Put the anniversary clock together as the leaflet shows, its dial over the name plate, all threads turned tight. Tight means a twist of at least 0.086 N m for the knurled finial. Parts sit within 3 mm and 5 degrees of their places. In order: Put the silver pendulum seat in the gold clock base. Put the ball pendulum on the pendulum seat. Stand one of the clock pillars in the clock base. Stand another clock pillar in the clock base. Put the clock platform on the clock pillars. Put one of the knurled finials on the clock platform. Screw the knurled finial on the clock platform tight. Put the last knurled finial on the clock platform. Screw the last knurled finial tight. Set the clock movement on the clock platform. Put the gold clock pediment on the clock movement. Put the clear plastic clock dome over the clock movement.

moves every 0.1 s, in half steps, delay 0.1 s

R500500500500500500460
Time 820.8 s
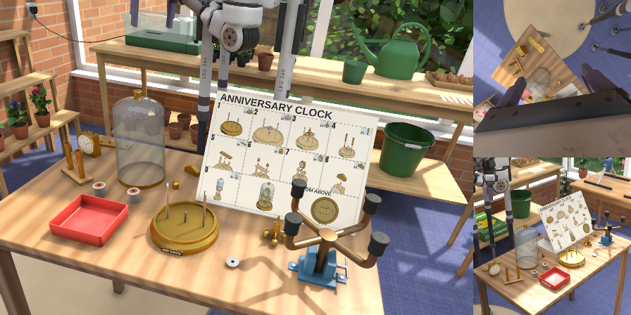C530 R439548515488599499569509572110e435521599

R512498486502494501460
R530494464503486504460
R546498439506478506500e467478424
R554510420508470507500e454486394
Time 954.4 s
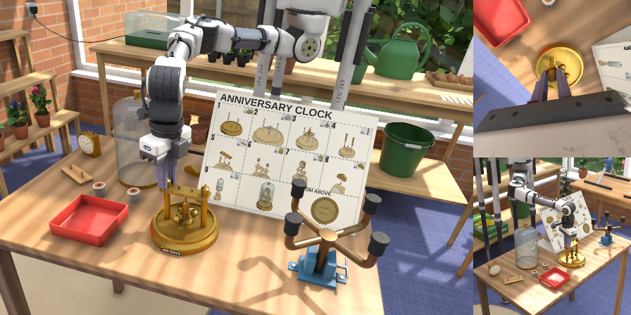C530 R468614407500600500560500580018e476548496

R500500500497608501500
R500500500497608501500e499492502
R500500500500610500500
R500500500500610500500e503490499
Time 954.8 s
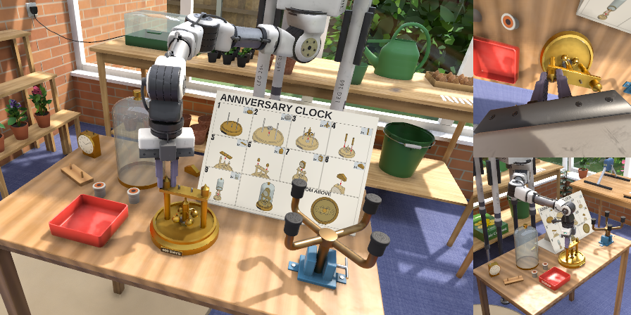C530 R467614407500600500599500514018e476546497

R500500500500610500500
R500500500498610499500e501488503
R500500500498610499500
R500500500500610500500e503490499
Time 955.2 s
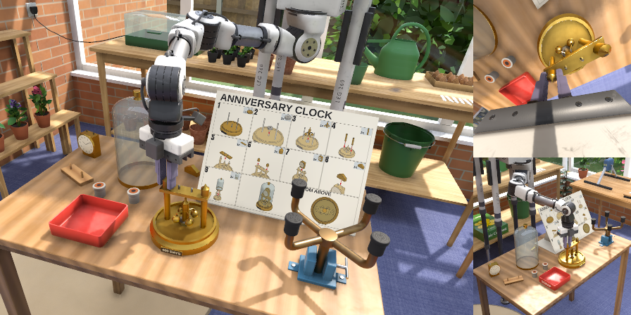C530 R467614407500600500579500438018e476545496

R500500500500610500500
R500500500498610499500e502488497
R500500500498610499500
R500500500499610502500
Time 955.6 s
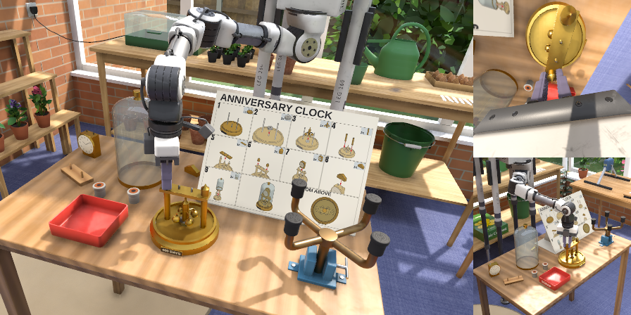C530 R467614407500600500511500401018e477543496

R500500500500610500500e504486497
R500500500498612499500
R500500500498612499500
R500500500499610502500e505486496
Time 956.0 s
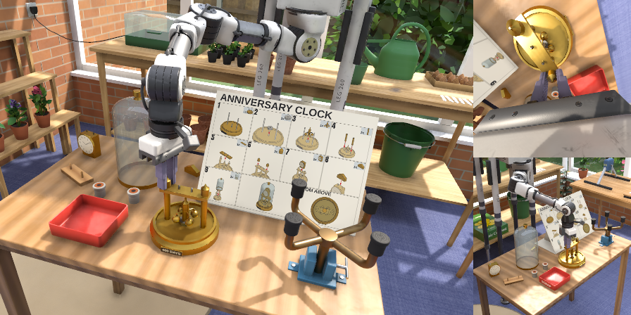C530 R468614407500600500437500422018e477540496

R500500500500610500500
R500500500500588500500
R500500500500546500500
hold
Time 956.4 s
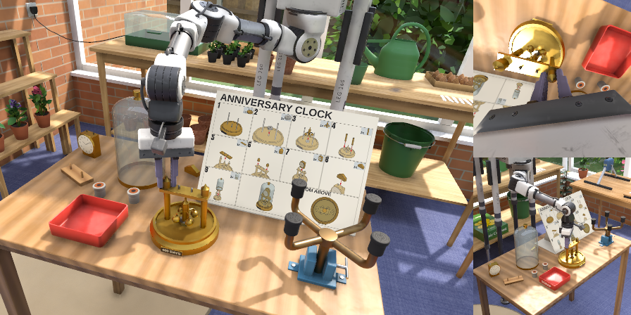C530 R468614407500600500402501479018e478538495

hold
R500500500499500502510
R500500500499500502507e502492501
Re503490499
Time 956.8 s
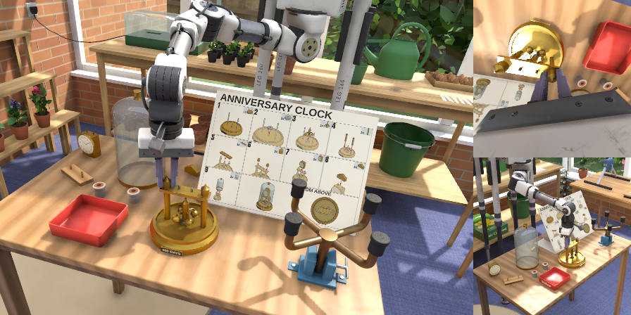C530 R468614407500600500402500481018e478538495

R500500500500500500500
hold
R500500500
hold
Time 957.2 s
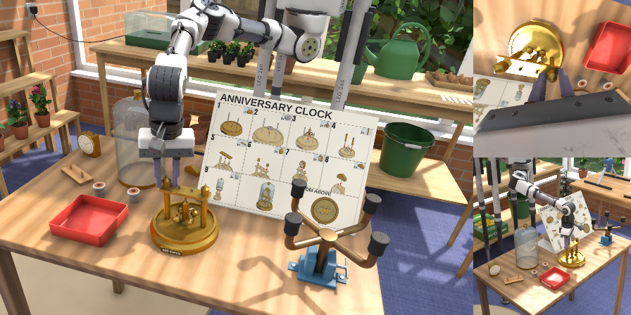C530 R468614407500600500402500481025e478537495

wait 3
R500472500
R500446500500496500500
R500438500498474499500
R502448501498450499500
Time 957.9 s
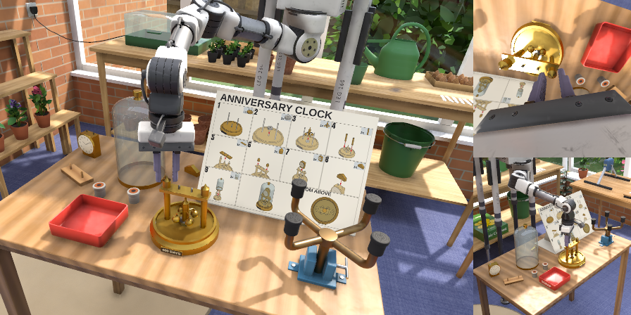C530 R468608407500600500402500480025e478535496

R504458500498434499500e499486511
R507466504498426499500e498488512
R511472509499422497500e496494511
R515474511501422498500e497494510
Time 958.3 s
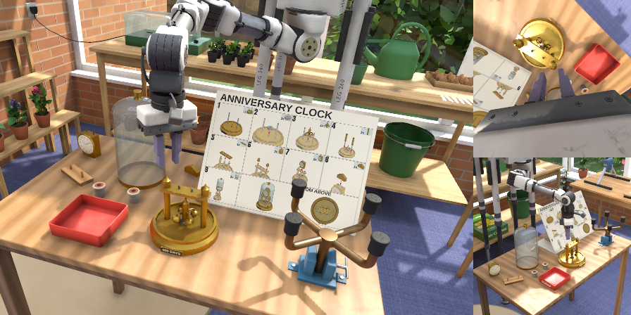C530 R468599408501600498420499440025e478532498

R519476511500422500500
R520478514500422500500
R521480516503422499500
R522480515502422501500e498492508
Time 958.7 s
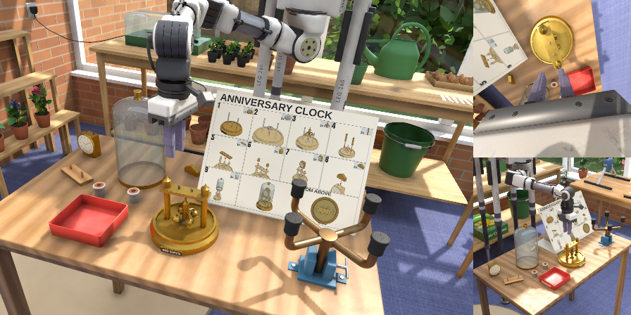C530 R472593410502600498465499406025e477531501

R523480516500422500500e497490510
R524480518500424500500e496490516
R525482521503422499500
R526484519503422499500
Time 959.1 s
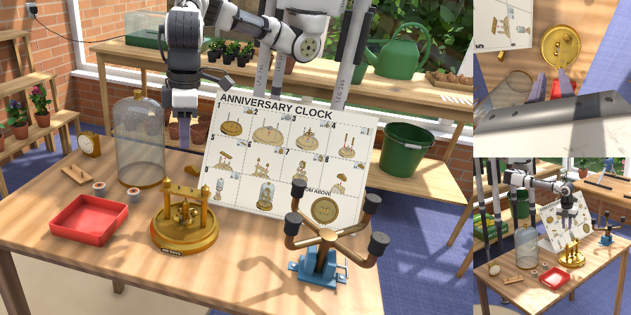C530 R477589414502600500521499402025e476530503

R528484520501422498500e494500515
R528484520501422498500e496496511
R529482521503422499500e497496514
R529484521503424499500e496500511
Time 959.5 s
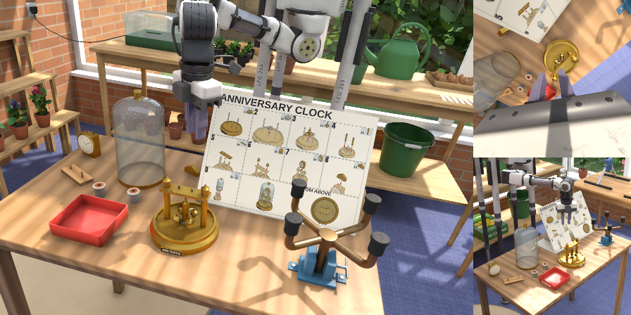C530 R483585418502600502571500429025e475529506

R529486521503424499500e496500511
R528486520503422499500e497500505
R529486521505422498500e498502503
R528486523505422498500e498500503
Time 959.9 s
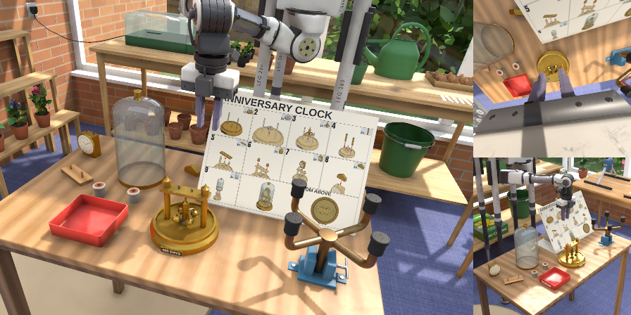C530 R489582422501600504598500478025e474529508

R528486523506424501500e498502503
R527486522506424501500e500500500
R528488520506424501500e502496501
R527488522507424504500e502494501
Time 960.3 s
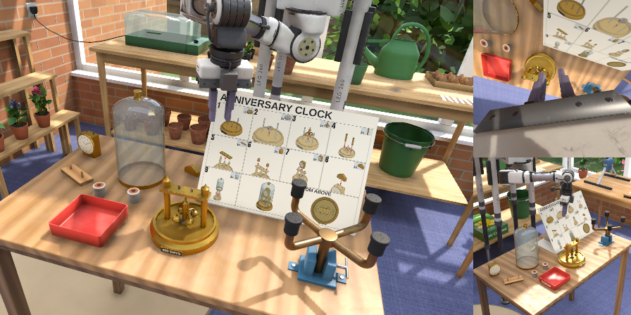C530 R495579427497600507594500534025e474529509

R525486521509424505500e502494501
R524486518508424507500e503492499
R524488518507426508500e502494501
R522488517506426510500e500494504
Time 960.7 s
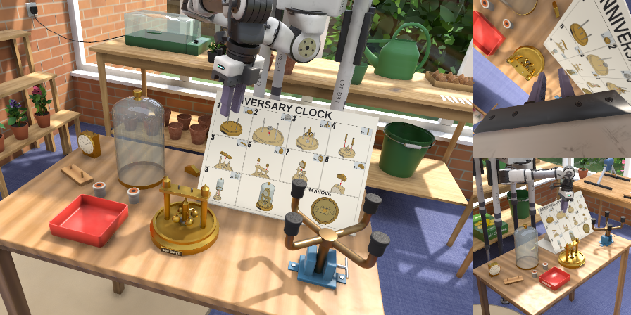C530 R500576431489599508562500579025e474528509

R521488516506426510500e501492507
R520488514505428512500e500492509
R518488513502432513500e499494511
R517488510499436513500e497494514
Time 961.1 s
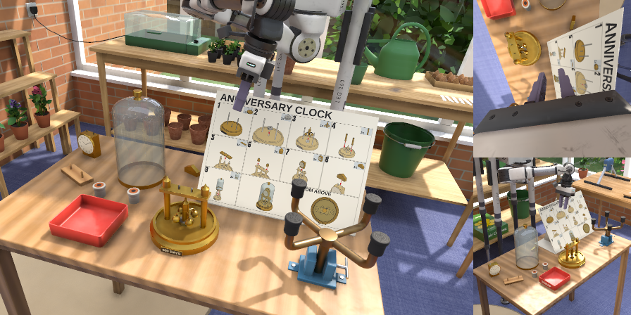C530 R505574435478598503512500599025e474526511

R517490507498440515500e496496516
R513492505497444514500e495500518
R511492504497448514500e493502521
R510490503495450513500e493500524
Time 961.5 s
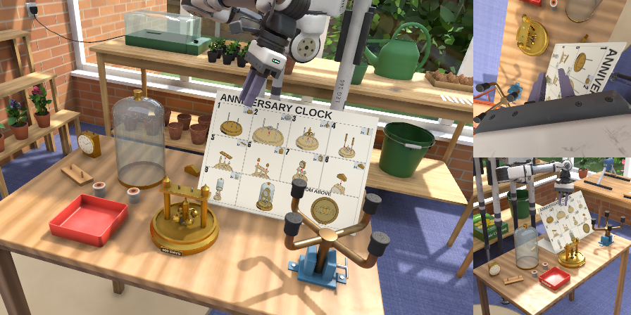C530 R508571436469595489468500595025e473526514

R511490501493452512500e491504527
R511492501491456511500e490508529
R509492500491458511500e488512530
R507492499490460510500e489514533
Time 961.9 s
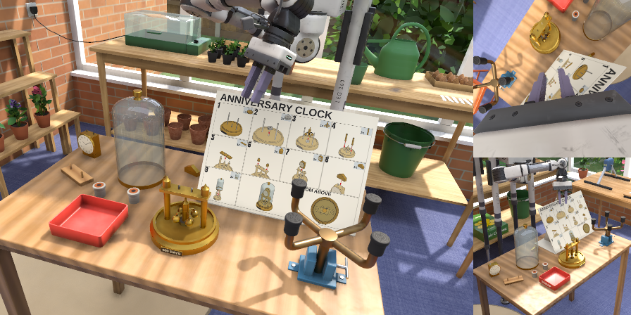C530 R510569437467591473437500578025e471527520

R505492498488462509500
R505494498488464509500
R506492497488466509500
R506494497487468507500
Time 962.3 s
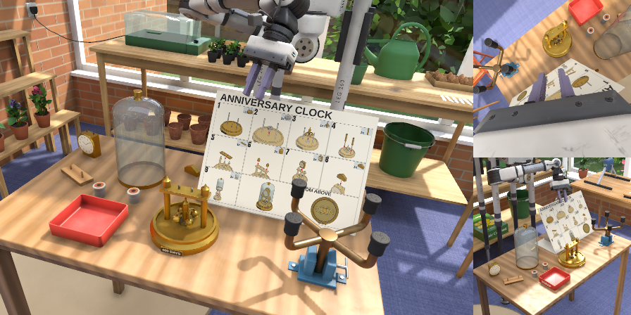C530 R512568436470585457418500557025e469530527

R505494496488474505500
R502496497491480504500
R499498497494488503500
hold
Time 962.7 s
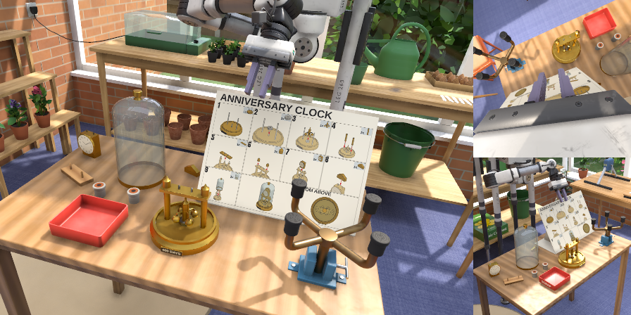C530 R513566436476580445408500540025e467536533

R500500500500498500500
hold
hold
hold
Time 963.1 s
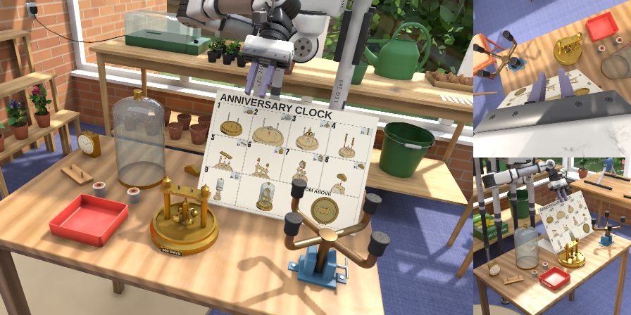C530 R513566436477579443407500538025e466537534

hold
B501498498
B502493493
B504486486
R497500501 B506479478
B509473471
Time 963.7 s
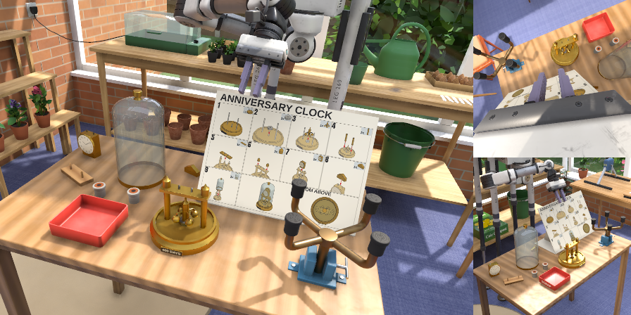C530 R507566437476579444408500539025e462537536

B510467466
B511463461
B512460458
B512459456
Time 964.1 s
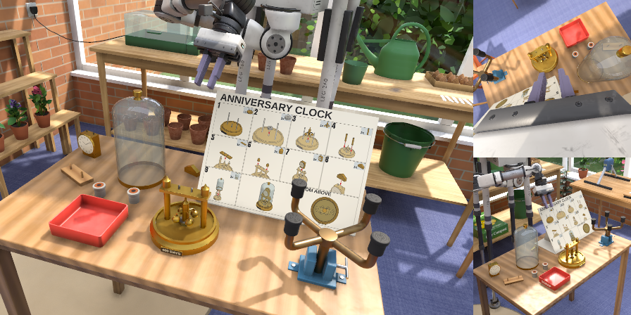C530 R478566446470579447412500548025e444537549

B512458457
B512460458
B511462460
B510466464
